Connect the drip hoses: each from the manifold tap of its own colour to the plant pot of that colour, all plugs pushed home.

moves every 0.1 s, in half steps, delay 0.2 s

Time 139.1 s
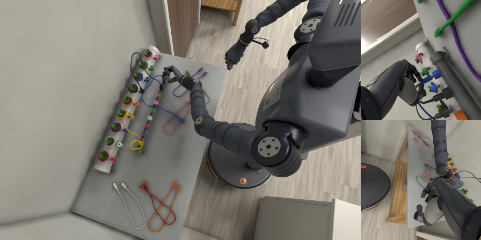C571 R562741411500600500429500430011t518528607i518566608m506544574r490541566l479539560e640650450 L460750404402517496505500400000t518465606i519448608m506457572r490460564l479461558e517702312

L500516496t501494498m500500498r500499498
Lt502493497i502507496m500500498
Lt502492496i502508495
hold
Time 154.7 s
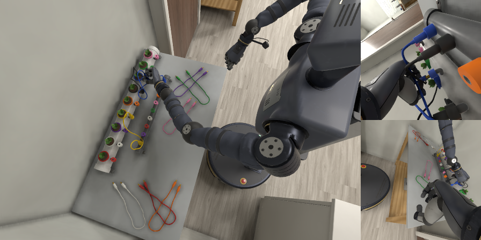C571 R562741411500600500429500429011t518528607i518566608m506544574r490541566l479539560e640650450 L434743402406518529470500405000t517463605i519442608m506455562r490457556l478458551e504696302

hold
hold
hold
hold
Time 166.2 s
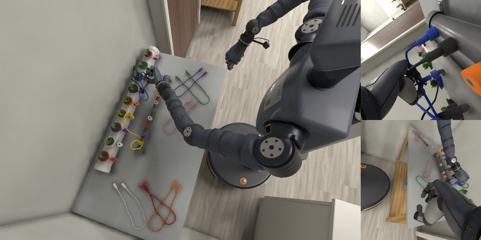C571 R563741411499600501429500430011t518528607i518566608m506544574r490541566l479539560e640650450 L436742402406516529470501405000t516462606i519447608m507455563r490458556l478458551e505697301

Lt502495497i501506497m500501503r500501503l501501502
L498536488m500501504r500501503l501501503
hold
Lm500500503r500501502
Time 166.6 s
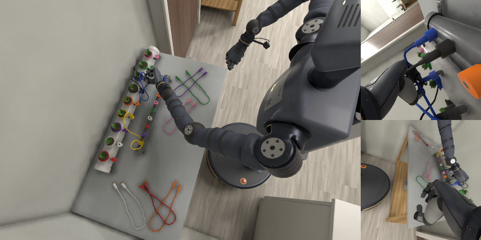C571 R563741411499600501429500429011t518528607i518566608m506544574r490541566l479539560e640650450 L436743402406516530470501405000t516463606i519447608m507456565r490458559l478459553e505697302

Lt502494497i501508496
Li502508496r500500501
L498522494t503493496i502509495
L500506498
L500502500i500508495
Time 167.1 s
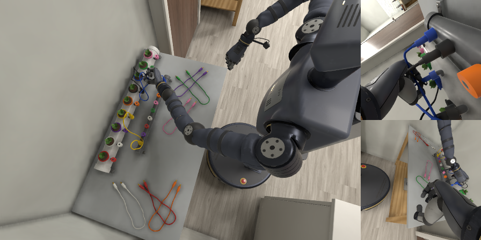C571 R563741411499600501429500430011t518528607i518566608m506544574r490541566l479539560e640650450 L436743402406516530470501405000t516463606i519447608m507456569r490459561l479460555e505697302

L500502498t500498498i498502497m499500502r500500502l500500502
Lt500503500i498494499m499500504r500501503l500501504
L500500498t501505500i499491500m500500505r500502503
Lt501505501i499491500m500500502r500501503
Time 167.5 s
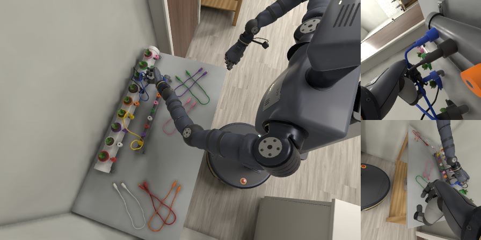C571 R562741411500600500429500429011t518528607i518566608m506544574r490541566l479539560e640650450 L436743402406518529470500405000t517464606i519446607m506456570r490459562l478460556e505698300

Li499495501m500500502r500500502
Lm500500501
hold
L514494497i500501500
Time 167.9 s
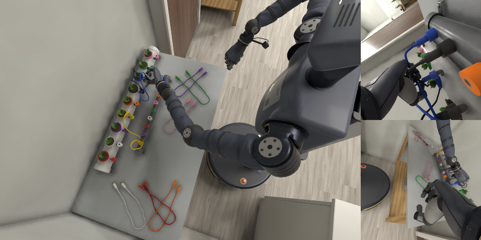C571 R562741411500600500429500429011t518528607i518566608m506544574r490541566l479539560e640650450 L436743402406518529470500404006t518468606i518437608m506456574r490460566l478461559e505698300

L534486491
L543476482500504496500t500499500
L545462482498514490500
L547456482493520484500t500503500i500497500
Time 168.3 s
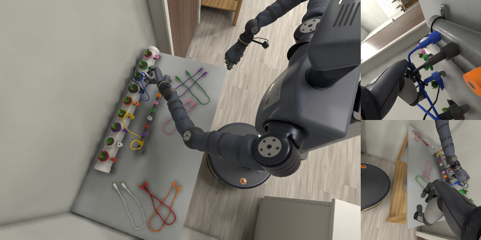C571 R562741411500600500429500430011t518528607i518566608m506544574r490541566l479539560e640650450 L441741401406518529470500405007t518469607i518438608m506456574r490460566l478461559e505702293

L559462468491518478500
L568476447489512474500e433420428
L573492431489500474500
L573502425489488476500
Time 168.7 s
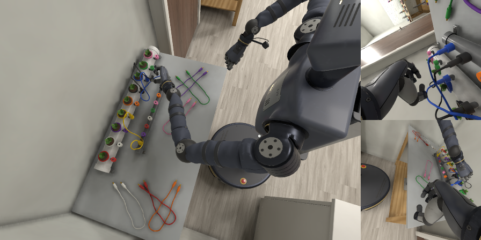C571 R562741411500600500429500430011t518528607i518566608m506544574r490541566l479539560e640650450 L453733396414531539459501409010t518471607i518435608m506456574r490460566l478461559e493690278

L567508431491476480500
L558510440493468484500
L548512448496462488500e514522491
L540510456498462492500
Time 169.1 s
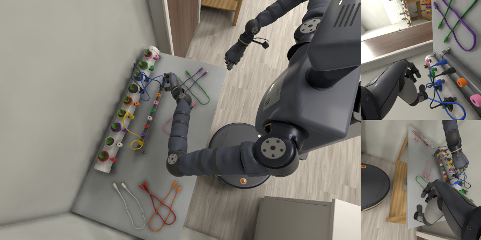C571 R562741411500600500429500429011t518528607i518566608m506544574r490541566l479539560e640650450 L468734381416547528469500405011t518472607i518435608m506456575r490460566l478461559e491687268

L537508463500462494500
L533508465500462494500
L531506467500462496500
L529506471500462498500
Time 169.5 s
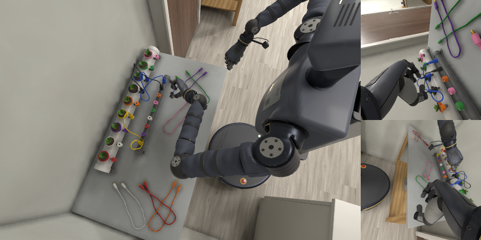C571 R562741411500600500429500430011t518528607i518566608m506544574r490541566l479539560e640650450 L477736371415553504496500400011t518472607i518435608m506456575r490460566l478461559e495694269

L527506473500460498500
L525506475500460498500e525530535
L525506475500462500500
L521506475500464500500
